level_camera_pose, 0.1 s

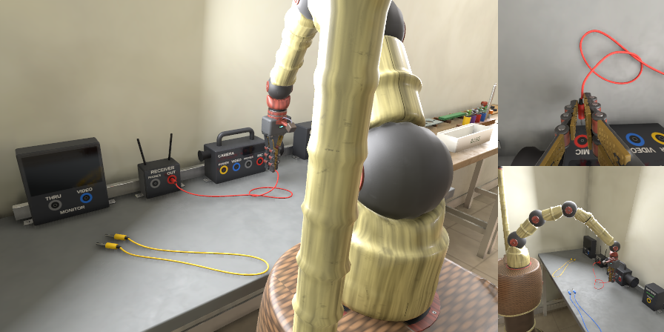R 94 466 1122, -3 100 5, -83 0 -56, 10. Base. Camera 529, 1 39 92, 100 -2 0
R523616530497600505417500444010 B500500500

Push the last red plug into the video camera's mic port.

R522616532497600505417500444000
